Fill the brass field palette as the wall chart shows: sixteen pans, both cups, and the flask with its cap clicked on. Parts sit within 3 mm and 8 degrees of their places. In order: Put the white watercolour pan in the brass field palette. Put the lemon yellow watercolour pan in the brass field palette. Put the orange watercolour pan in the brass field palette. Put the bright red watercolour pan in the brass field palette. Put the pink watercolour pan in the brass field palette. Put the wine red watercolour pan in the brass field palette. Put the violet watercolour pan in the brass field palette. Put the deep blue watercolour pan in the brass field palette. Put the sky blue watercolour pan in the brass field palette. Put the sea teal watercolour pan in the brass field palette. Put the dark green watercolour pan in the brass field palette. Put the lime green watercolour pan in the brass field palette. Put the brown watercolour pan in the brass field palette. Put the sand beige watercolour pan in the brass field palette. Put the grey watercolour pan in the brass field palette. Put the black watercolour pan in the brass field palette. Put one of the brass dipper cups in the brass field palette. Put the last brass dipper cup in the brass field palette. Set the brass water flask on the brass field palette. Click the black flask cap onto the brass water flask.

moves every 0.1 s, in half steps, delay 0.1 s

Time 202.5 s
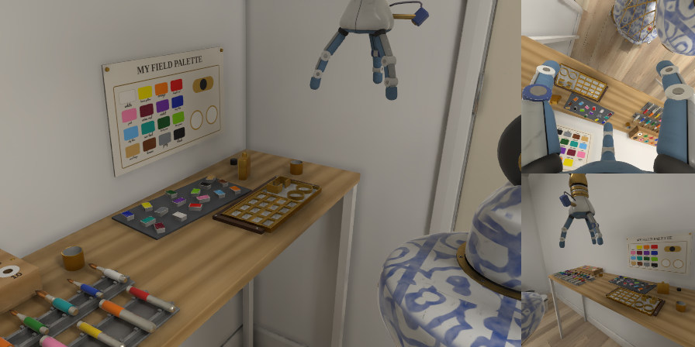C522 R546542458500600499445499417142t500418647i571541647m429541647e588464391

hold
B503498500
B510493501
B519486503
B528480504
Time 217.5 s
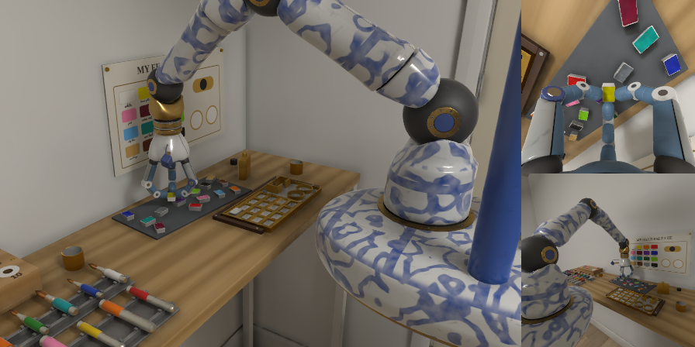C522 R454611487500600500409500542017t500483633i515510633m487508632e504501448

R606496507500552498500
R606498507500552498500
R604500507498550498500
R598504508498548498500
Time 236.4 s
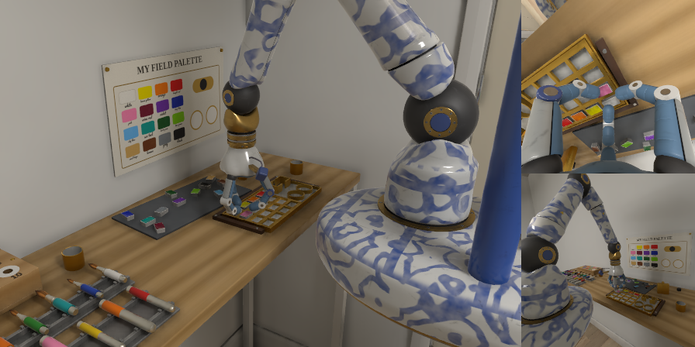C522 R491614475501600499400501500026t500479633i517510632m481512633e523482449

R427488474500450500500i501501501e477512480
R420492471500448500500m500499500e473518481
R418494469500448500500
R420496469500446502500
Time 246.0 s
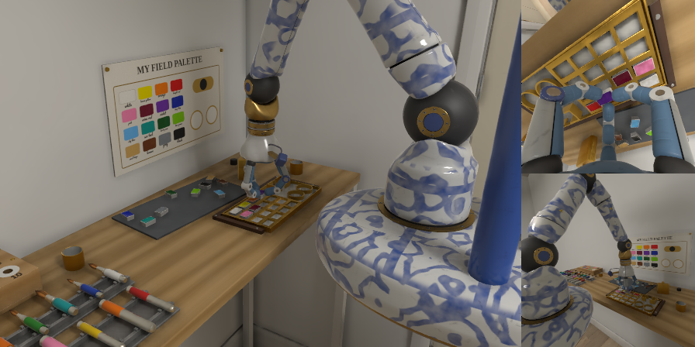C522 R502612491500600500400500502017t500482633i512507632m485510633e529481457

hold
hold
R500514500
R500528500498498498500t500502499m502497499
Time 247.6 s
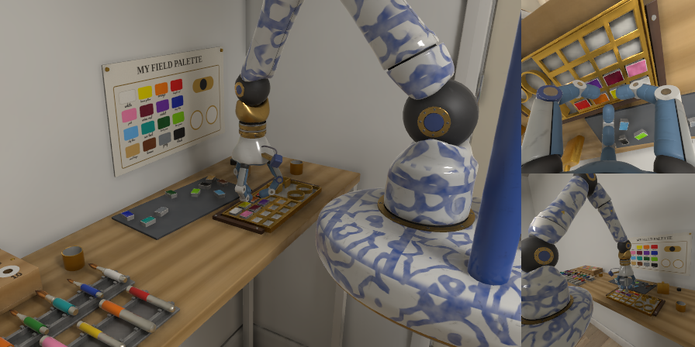C522 R495613489501600500401501487026t500479633i518510632m482511633e526483458

R389492472500442500500e458526485
R387494472500442502500e459530491
R387496472500442502500
R387496472500442502500
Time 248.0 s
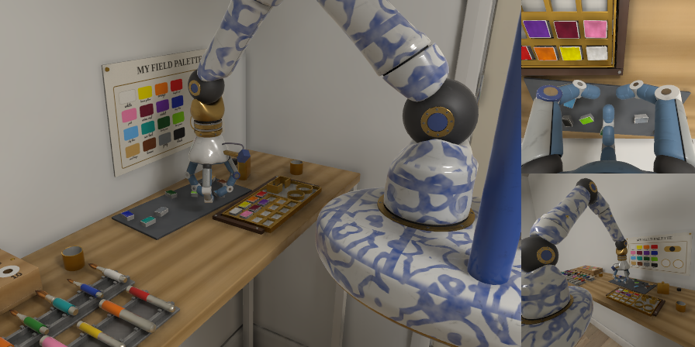C522 R471611484501600500415501447026t500479633i518510633m482511633e518488455

R387498472500442502500
R389500472500442502500
R389504472500442502500
R395506475500446502500
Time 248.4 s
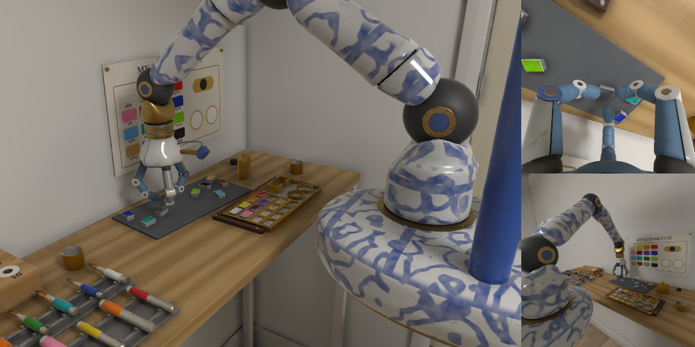C522 R446611478502600500446501416026t500479633i518510633m482511633e508498455

R416508480500456502500
R441510487500468502500
R469506493500484502500
R490502496
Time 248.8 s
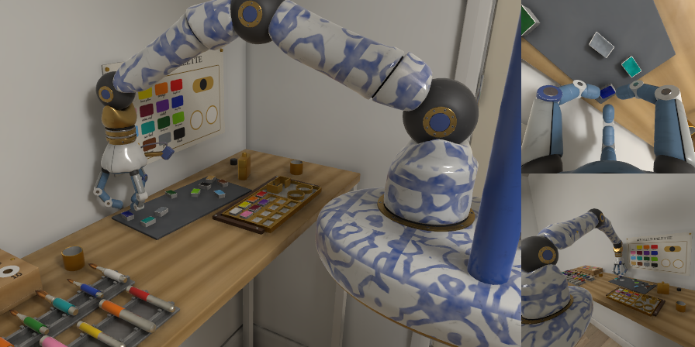C522 R430613474502600500473500404026t500479633i518510633m482511633e499513455

R500500498502500502500
hold
hold
R500512502500500502500
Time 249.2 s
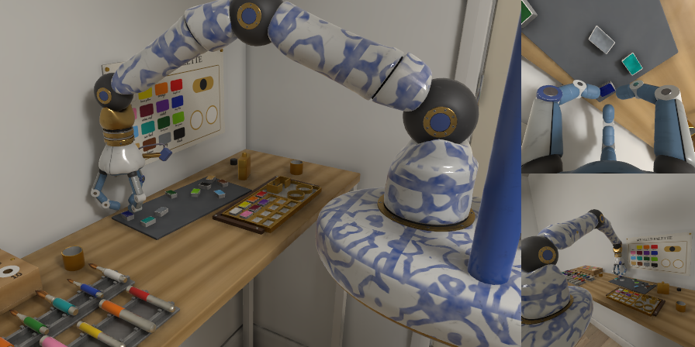C522 R430613473501600500474501404026t500479633i518510633m482511633e499513455

R500524502
R500524500
R500518500
R500510500
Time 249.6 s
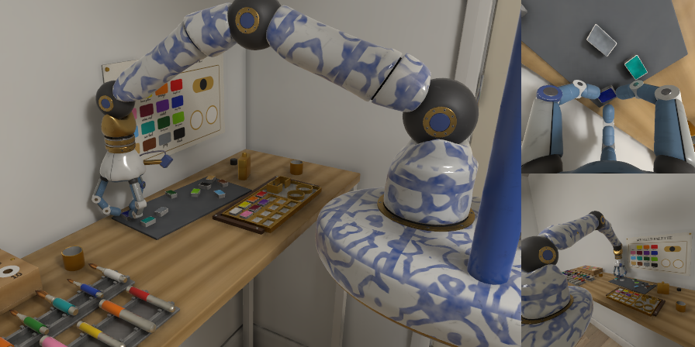C522 R429617474500600500474500404026t500479633i518510633m482511633e498515455

R500504500t500504499i498499500m502498499
Rt500506499i496498500m504497499
Rm504497500
Rt500504500i496498500m504497500
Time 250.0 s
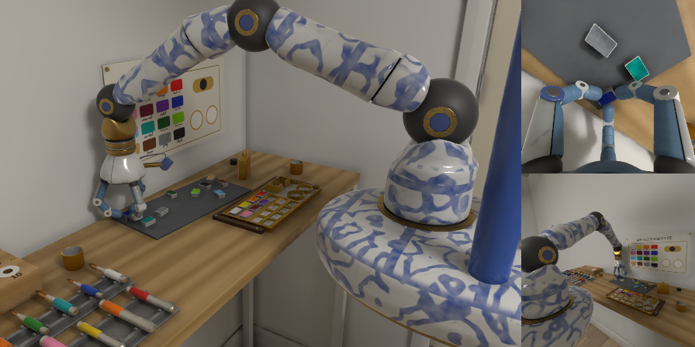C522 R429618474500600500474500404021t500483632i516509633m484510632e498516455

Rt500499500i496497500m500499500
Ri498499500
R500500500498500500500t500502498i498499498m504497497
hold
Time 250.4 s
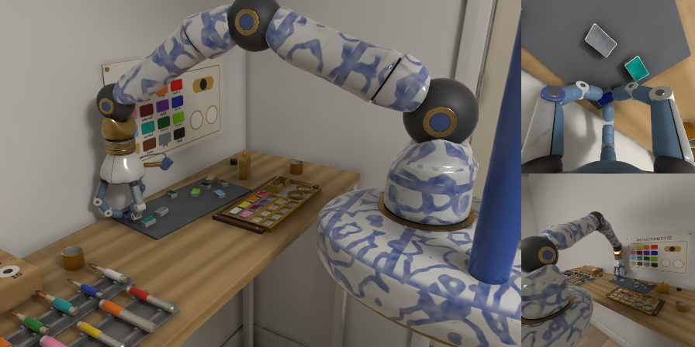C522 R429618473500600500474500404018t500482633i513507633m484509633e498516455

R500498500i499499499
R500486500
R506474501500502500500
R527474508500514500500
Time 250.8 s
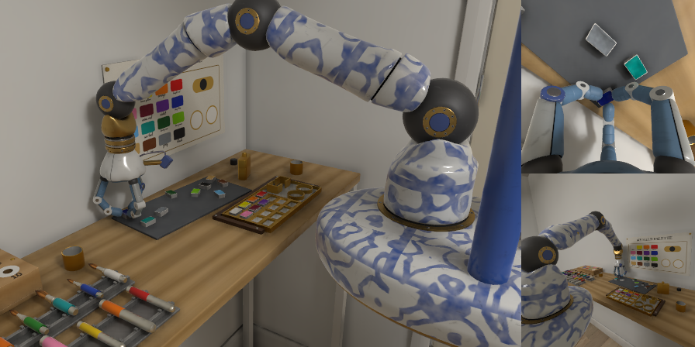C522 R429616473500600499474500404018t500482633i513507632m485510633e498515456

R554480519500526500500
R584484530500540500500
R609486538500554500500
R619490539500558498500e551430498
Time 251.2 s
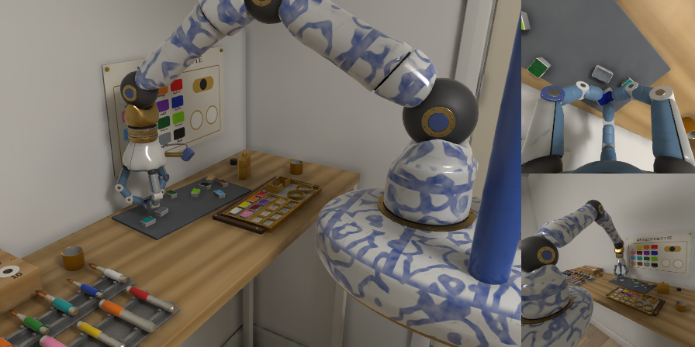C522 R443612478500600500452500412018t500482633i513507632m485510633e504504456

R621492540500558498500e549442498
R619496539500560498500e548450502
R621498542498560498500e548458506
R621498542498558498500
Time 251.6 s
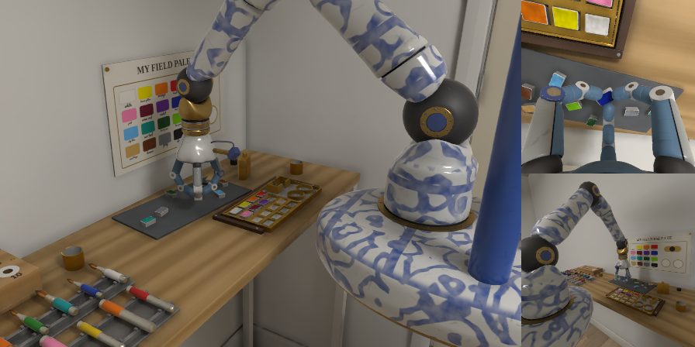C522 R469611487499600500418500442018t500482633i513507632m485510633e516490457

R619500541500558498500
R617502539500558498500
R610504536498554498500i498500500m503496498
R590506531498544498500
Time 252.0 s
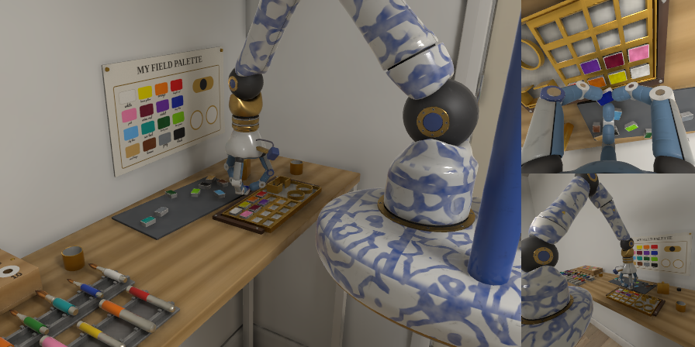C522 R495611495499600500402499482018t500482633i513507632m485510633e526483459

R565510523500532498500
R533508511500516498500
R510502504
hold
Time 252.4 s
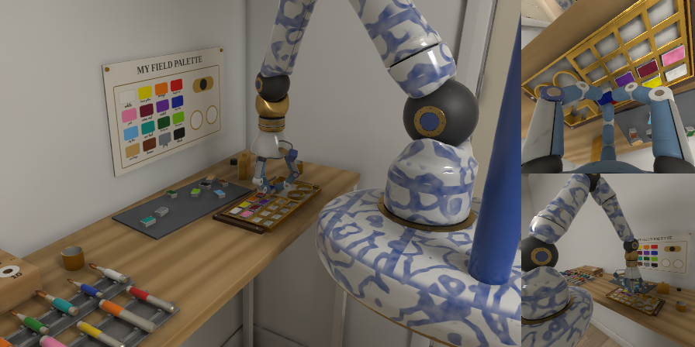C522 R507613499500600500400500502018t500482633i512508633m484509633e531482462

hold
R500514500500502500500
R500528500500504500500t500502499i500500499m503497498
R500526500t500501500m501499500
